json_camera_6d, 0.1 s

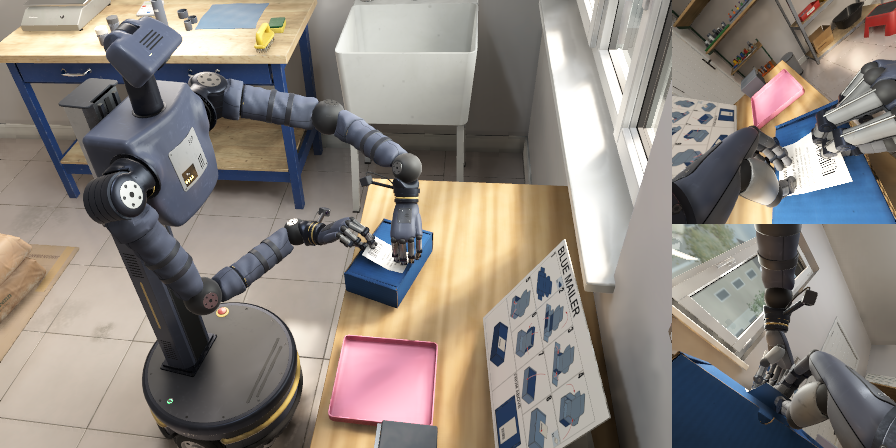R 91 54 1589, 83 54 -13, 28 -61 -74, 3, tips 13 39 122, 18 55 124, 4 57 124, -11 43 56, -22 42 51. L 164 78 1570, 11 75 65, 16 -66 74, 15, tips 15 -32 124, 21 -62 125, 4 -62 125, -12 -63 122, -27 -65 109. Base. Camera 1961, -9 -75 -65
{"right": {"position": [0.091, 0.054, 1.589], "rotation": [0.480, -0.583, 0.655, 0.277, -0.608, -0.744], "gripper": 0.003, "thumb": [0.013, 0.039, 0.122], "index": [0.018, 0.055, 0.124], "middle": [0.004, 0.057, 0.124], "ring": [-0.011, 0.043, 0.056], "little": [-0.022, 0.042, 0.051]}, "left": {"position": [0.164, 0.078, 1.570], "rotation": [-0.982, -0.020, 0.190, 0.156, -0.657, 0.738], "gripper": 0.015, "thumb": [0.015, -0.032, 0.124], "index": [0.021, -0.062, 0.125], "middle": [0.004, -0.062, 0.125], "ring": [-0.012, -0.063, 0.122], "little": [-0.027, -0.065, 0.109]}, "base": [0.000, 0.000, 0.000]}

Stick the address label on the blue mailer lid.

{"right": {"position": [0.092, 0.055, 1.589], "rotation": [0.481, -0.583, 0.655, 0.279, -0.607, -0.744], "gripper": 0.002, "thumb": [0.013, 0.039, 0.122], "index": [0.018, 0.055, 0.124], "middle": [0.003, 0.057, 0.124], "ring": [-0.011, 0.043, 0.055], "little": [-0.021, 0.041, 0.052]}, "left": {"position": [0.166, 0.085, 1.578], "rotation": [-0.982, -0.023, 0.189, 0.157, -0.660, 0.735], "gripper": 0.008, "thumb": [0.015, -0.037, 0.123], "index": [0.021, -0.060, 0.125], "middle": [0.004, -0.060, 0.125], "ring": [-0.012, -0.063, 0.122], "little": [-0.027, -0.065, 0.109]}, "base": [0.000, 0.000, 0.000]}
